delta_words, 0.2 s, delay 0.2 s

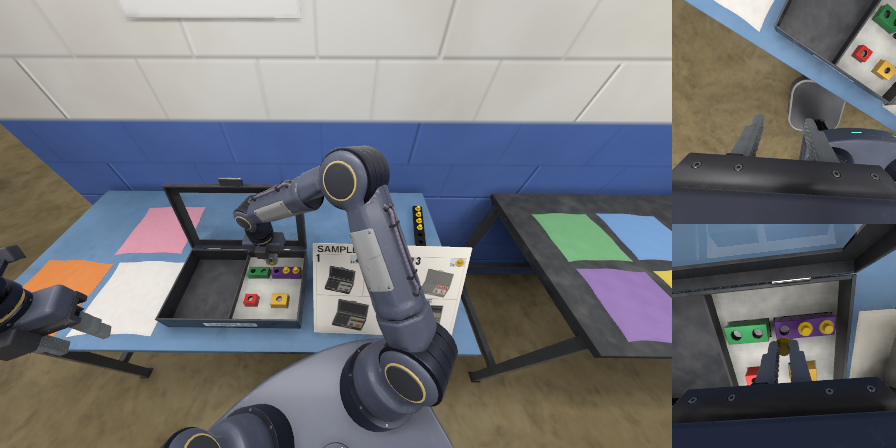R -208 627 391, 0 100 0, 100 0 -2, 12. L -434 417 104, 0 100 0, 91 0 42, 50. Base. Head -24 49. Camera 748, 0 75 66, 100 0 0

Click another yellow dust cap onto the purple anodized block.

R right 1 down 28 away 1 tipaway 0 close 12 L right 0 B500500500
